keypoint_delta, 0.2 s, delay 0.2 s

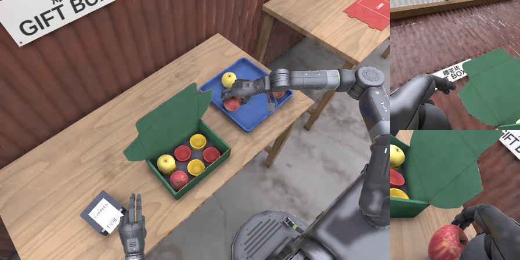R 141 897 675, -27 94 19, -96 -28 6, 66, tips 15 5 125, 24 86 125, 6 86 126, -10 43 56, -22 42 51. L -209 886 221, -10 37 92, 4 93 -37, 96, tips 15 12 123, 24 -105 124, 6 -106 125, -10 -40 67, -21 -39 60. Camera 1855, -2 86 51, 100 2 0

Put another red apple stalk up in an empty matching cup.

R473499423485495500513504494t500512500i500494500m500494499r500500500l500500500 L501499500499501499499501499t500500500i499500500r500500500l500500500
